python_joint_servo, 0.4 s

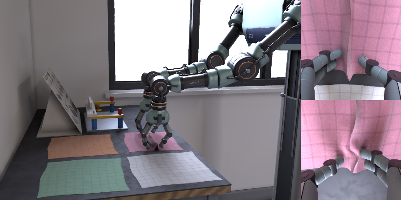R joints 35 -14 49 -8 -81 11, 592 -92 16, 4 7 -100, 100 -4 4, 31, tips 0 -21 143, 12 23 145, -12 31 146. L joints 38 -12 43 -6 -80 6, 603 101 16, 3 -7 -100, -100 4 -4, 32, tips 0 21 143, 12 -23 145, -12 -32 146. Torso joints 801. Base. Camera 874 1247 426, -21 -96 -19, -98 21 1
right.servo_j([0.607, -0.237, 0.851, -0.133, -1.415, 0.184])
right.gripper.move(0.031)
right.move_thumb(0.000, -0.021, 0.143)
right.move_index(0.012, 0.023, 0.145)
right.move_middle(-0.012, 0.031, 0.146)
left.servo_j([0.669, -0.212, 0.755, -0.101, -1.389, 0.105])
left.gripper.move(0.032)
left.move_thumb(0.000, 0.021, 0.143)
left.move_index(0.012, -0.023, 0.145)
left.move_middle(-0.012, -0.032, 0.146)
torso.move(0.801)
base.move(0.000, 0.000, 0.000)

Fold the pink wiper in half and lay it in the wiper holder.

right.servo_j([0.612, -0.234, 0.830, -0.127, -1.413, 0.187])
right.gripper.move(0.067)
right.move_thumb(0.000, -0.046, 0.146)
right.move_index(0.012, 0.038, 0.147)
right.move_middle(-0.012, 0.040, 0.147)
left.servo_j([0.677, -0.210, 0.731, -0.096, -1.387, 0.107])
left.gripper.move(0.061)
left.move_thumb(0.000, 0.040, 0.146)
left.move_index(0.012, -0.038, 0.147)
left.move_middle(-0.012, -0.040, 0.147)
